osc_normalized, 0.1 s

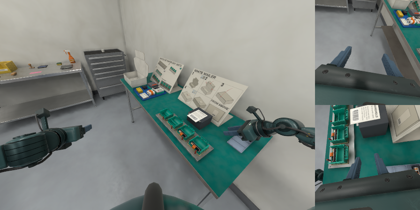R 466 -384 113, 55 38 -74, 58 -82 0, 36. L 433 335 192, 80 16 -58, 19 -98 -1, 83. Base. Camera 116 -2 546, 81 -2 -59, -3 -100 0

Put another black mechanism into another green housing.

[0.040, -0.134, -0.036, -0.001, -0.002, 0.016, 0.34, 0.000, 0.000, 0.000, 0.000, 0.000, 0.000, -0.51, 0.000, 0.000, 0.000]
